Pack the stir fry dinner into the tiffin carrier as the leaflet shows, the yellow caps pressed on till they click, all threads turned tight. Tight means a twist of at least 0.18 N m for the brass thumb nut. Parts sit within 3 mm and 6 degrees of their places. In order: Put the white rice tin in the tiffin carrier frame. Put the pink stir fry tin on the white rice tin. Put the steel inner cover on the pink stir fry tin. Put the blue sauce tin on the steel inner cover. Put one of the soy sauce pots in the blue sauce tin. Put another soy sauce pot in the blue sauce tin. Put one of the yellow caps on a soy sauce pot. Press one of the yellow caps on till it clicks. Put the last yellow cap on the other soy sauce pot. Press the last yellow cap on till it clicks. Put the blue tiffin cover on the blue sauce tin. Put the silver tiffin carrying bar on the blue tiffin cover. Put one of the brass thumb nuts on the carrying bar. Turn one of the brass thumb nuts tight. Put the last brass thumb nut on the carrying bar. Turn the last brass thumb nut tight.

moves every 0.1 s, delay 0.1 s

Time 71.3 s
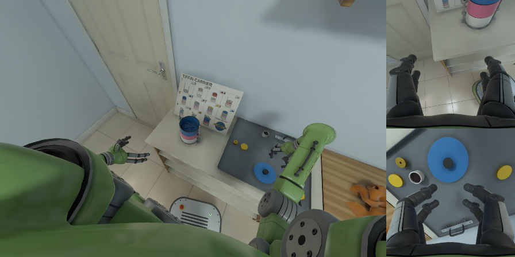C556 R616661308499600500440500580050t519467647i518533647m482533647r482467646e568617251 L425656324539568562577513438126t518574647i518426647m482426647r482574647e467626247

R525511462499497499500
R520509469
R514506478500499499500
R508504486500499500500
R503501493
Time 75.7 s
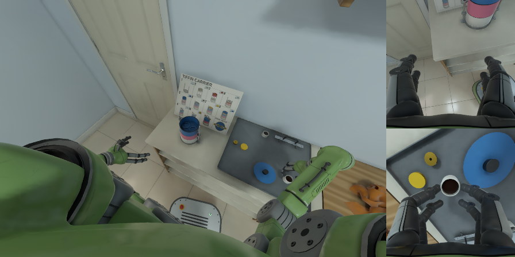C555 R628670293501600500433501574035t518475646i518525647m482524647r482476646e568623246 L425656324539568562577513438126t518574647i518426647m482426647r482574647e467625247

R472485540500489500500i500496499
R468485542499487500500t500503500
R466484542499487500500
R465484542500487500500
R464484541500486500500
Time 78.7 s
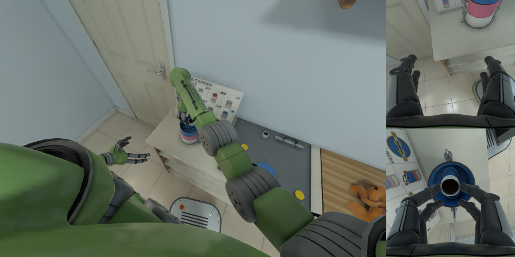C556 R494647364511599491435500424034t518475647i518525646m482524647r482476646e520589300 L426657324539568562577512438126t518574647i518426647m482426647r482574647e468626247

R501509499i500494499
hold
hold
Rt501504499
hold
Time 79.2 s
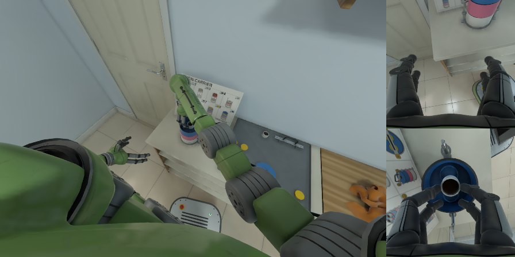C556 R494650364511599491435500424034t518476647i518525647m482524647r482476646e520590299 L426657324539568562577512438126t518574647i518426647m482426647r482574647e468626247

Ri500493499
hold
hold
Ri500493498
hold
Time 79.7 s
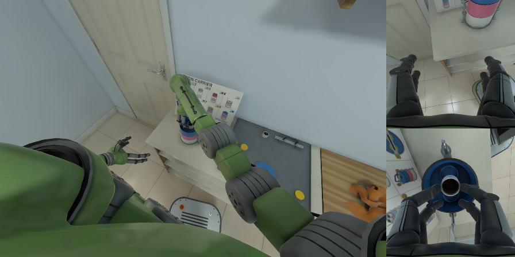C556 R494650364511599491435500424034t519476647i518525647m482524647r482476646e520590299 L426657324539568562577512438126t518574647i518426647m482426647r482574647e468626246

R502499497
hold
hold
Ri500493498
hold
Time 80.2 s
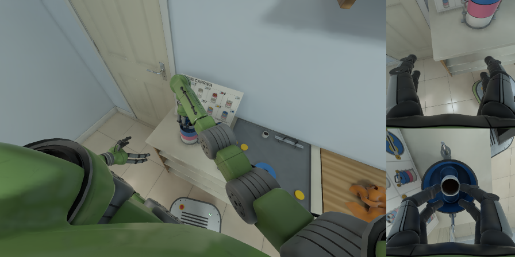C556 R494650364511599491434500424033t519475647i518525647m482524647r482476646e520591299 L426657324539568562577512438126t518574647i518426647m482426647r482574647e467626247

Rt499504499
R504502497499500499500
R507506495498500499500
R509508495498500499500i500493498
R508508495498500499500
R505507496498500499500
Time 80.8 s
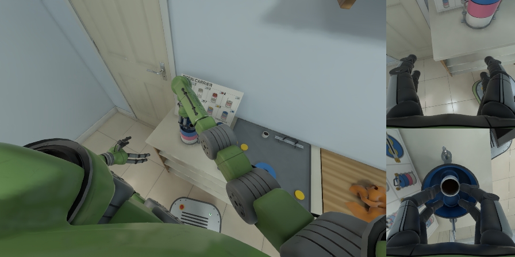C556 R496653363512599489435500424033t518475647i518524647m482524647r482476646e521592299 L426657324539568562577512438126t518574647i518426647m482426647r482574647e468626247

R503507497t501505499
R501505499
R500503499
R499501500
R499501500i500494498
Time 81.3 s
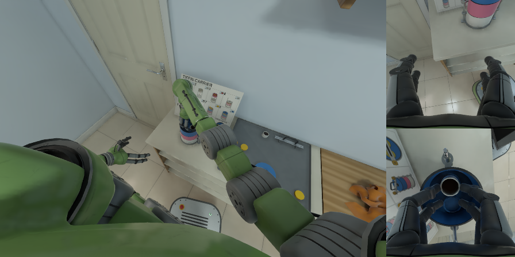C556 R497656362513598487434499424033t519475647i518524647m482524647r482476646e521592300 L426657324539568562577512438126t518574647i518426647m482426647r482574647e468626247

R499500500
R500501499
R501501499
R501501498t500505498
R502501498502500502500
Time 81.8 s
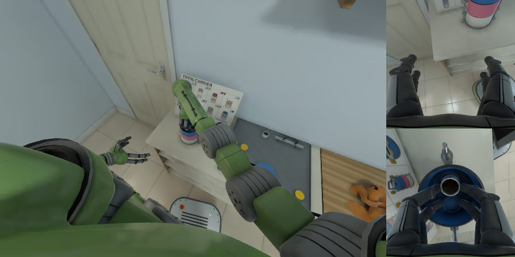C556 R497657362513598487435499424034t519475647i518525646m482524647r482476646e521592300 L426657324539568562577512438126t518574647i518426647m482426647r482574647e468626246

R502501497504500504500
R503501497504500504500
R503500497503500504500
R502500498502500503500
Rt499505499
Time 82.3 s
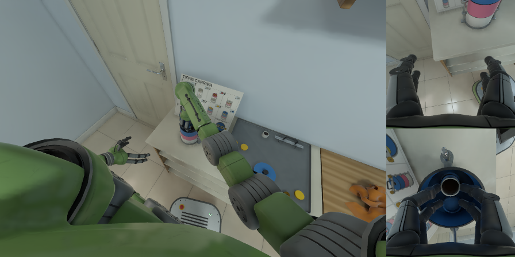C556 R497658362507600493435499424033t519475646i518525646m482524647r482476646e524599296 L426657324539568562577512438126t518574647i518426647m482426647r482574647e467626247

Ri500493498
hold
Rt500505499
hold
Rt500502499i500496499m500504500r500497500
Rt500500499i500498499m500505500r500495500
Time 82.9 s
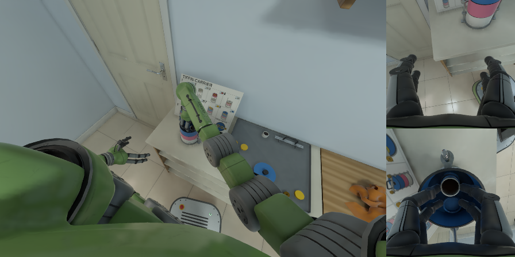C556 R497658362506600493435499424034t518475647i518525646m482525647r482475646e524599295 L426657324539568562577512438126t518574647i518426647m482426647r482574647e467626247

Rt500499499i500499499
Ri500500499
R501498498t501500500
R501489498t501499500i500501500
R501477499i500501500
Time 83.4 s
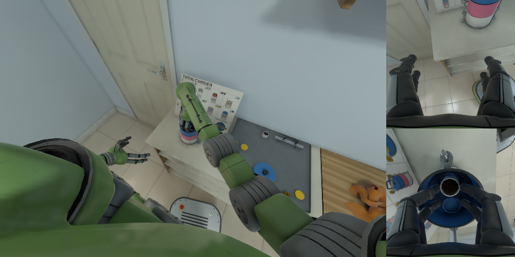C556 R497658362506600493435499424036t518473646i518525646m482529647r482471646e525599295 L426657324539568562577512438126t518574647i518426647m482426647r482574647e468626247

R501468499i500502501
R501464498t500499501i500503501
R501465498
R501471499
R501478499
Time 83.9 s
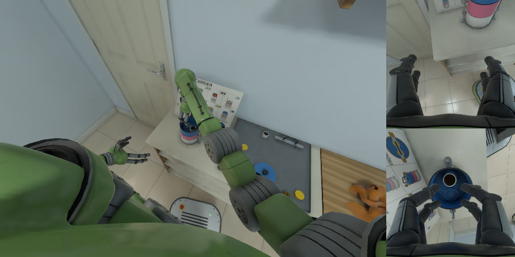C556 R497640362506600494435499424041t519472647i518528646m482529647r482471646e524589296 L426657324539568562577512438126t518574647i518426647m482426647r482574647e467626247

R501486499
R501492499
hold
hold
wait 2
R510492498501509499500t499495499i500505500m500504499r500496500
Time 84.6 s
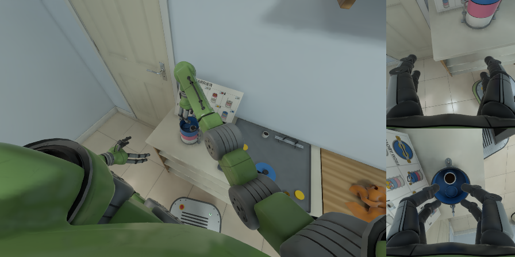C556 R497636362506600493435499424041t519472647i518528647m482529647r482471646e524586296 L426657324539568562577512438126t518574647i518426647m482426647r482574647e467626247

R521486498502519499500
R529487498502525499500t500496500m500504500e515496496
R534493497502529499500
R535497497502531499500
R535498498501532498500
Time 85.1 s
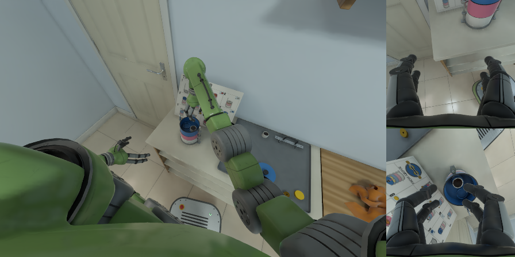C556 R508631362505600495412502452050t518467647i518533646m482533647r482468646e530585294 L426657324539568562577512438126t518574647i518426647m482426647r482574647e468626247

R535498498501532498500
R535499498502531499500e517503496
R535501497502531499500e517508496
R535501497502531498500
R535502498502532498500
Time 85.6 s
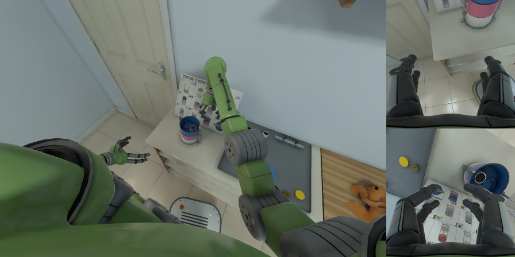C556 R527630361504600495401505510051t519466647i518533646m482533647r482467646e540585290 L426657324539568562577512438126t518574647i518426647m482426647r482574647e467626247

R535504498502532499500e516504496
R535506498501531499500e516507497 Le500498500
R535507497501531499500e515507497
R535509498502531499500e515506497
R535512498502531499500
